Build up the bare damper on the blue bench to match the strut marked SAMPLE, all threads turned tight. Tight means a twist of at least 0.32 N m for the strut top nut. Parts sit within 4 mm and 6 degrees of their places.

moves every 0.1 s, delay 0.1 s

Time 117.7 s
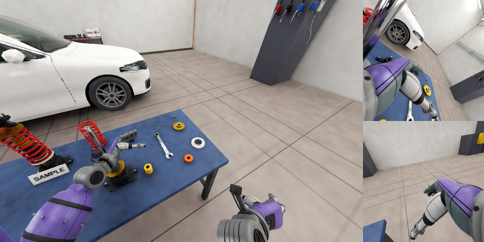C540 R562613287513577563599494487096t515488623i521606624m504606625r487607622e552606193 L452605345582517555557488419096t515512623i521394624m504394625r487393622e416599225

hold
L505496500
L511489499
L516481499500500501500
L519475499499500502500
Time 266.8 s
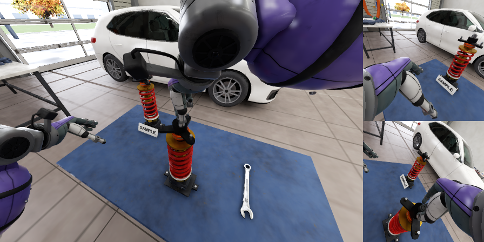C540 R500548312501600500459501591015t514525625i515569625m506543574r490540566e585508278 L425577329549577541565499424096t515512623i521395624m504394626r488393622e403591235

R500500500500444501500
R500500500500446501500
R500500501500446501500
R500500501499445501500
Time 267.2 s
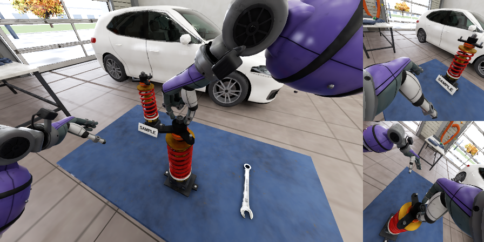C540 R500548312501600500406500533016t514526625i515569625m506544574r490540566e589521279 L425577329549577541565499424096t515512623i521395624m504394626r488393622e403591235

R500500500499443500500t500506500i500495500
R500500500500444500500e465509518
R499500499500455500500t501506500i501494500
R499499499500478500500t501500500i501494500
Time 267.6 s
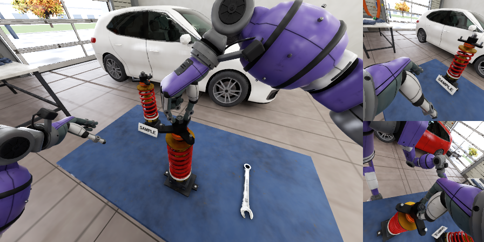C540 R500547312499600500409499458009t515530625i515564626m506544574r490540566e576526285 L425577328549577541565499424096t515512623i521395624m504394626r488393622e404591235

Ri500494500
Rt500503499i500498500
Rt501511498i501494498m500500499
Rt501517495i502488495m500500497r500500497
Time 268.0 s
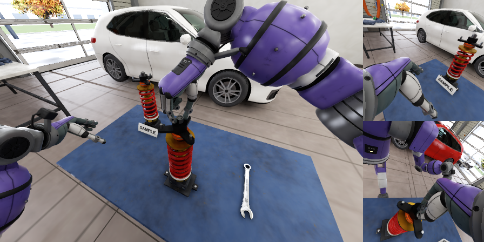C540 R500547312499600500412500453008t515529625i515562626m506544574r490540566e575526286 L425577329549577541565499424096t515512623i521395624m504394626r488393622e403591235

Rt502520493i503483493
R500500500t502519494m500500497r500500497
R500500500500513500500i503483494m500500497r500500497
R500500500500537499500m500500497
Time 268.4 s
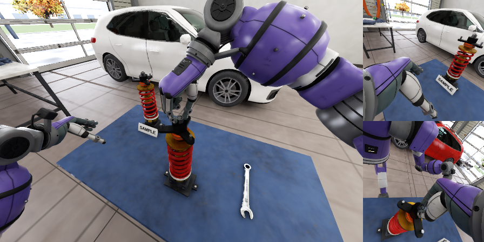C540 R500548312500600500408500460006t515531624i516561625m506544570r490541562e577526285 L425577328549577541565499424096t515512623i521395624m504394626r488393622e404591235

R500500500500552500500m500500497r500500497e536488482
R500500500500556501500
R500500500500555501500m500500497r500501497
R500500500500554500500
